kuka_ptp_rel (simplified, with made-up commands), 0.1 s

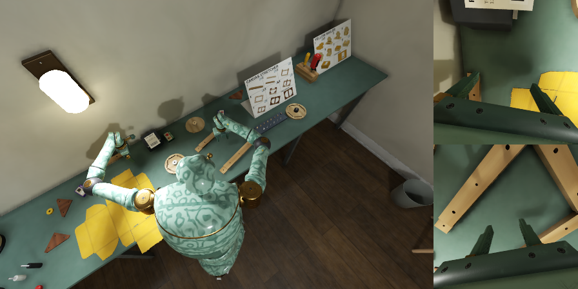R joints 91 25 -78 83 -141 118 3, 576 -128 855, 0 0 -100, 23 -97 0, 55. L joints 101 77 -88 92 -126 106 -85, 498 502 885, 5 2 -100, -91 -41 -6, 110. Torso joints 220. Base. Camera -150 -157 1999, 51 5 -86, -4 -99 -9

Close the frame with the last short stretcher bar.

R: PTP_REL {A1 0.00, A2 0.04, A3 0.01, A4 0.08, A5 0.00, A6 0.01, A7 0.03}
L: PTP_REL {A1 -0.57, A2 -0.26, A3 0.19, A4 -4.73, A5 0.55, A6 -1.32, A7 -2.85}
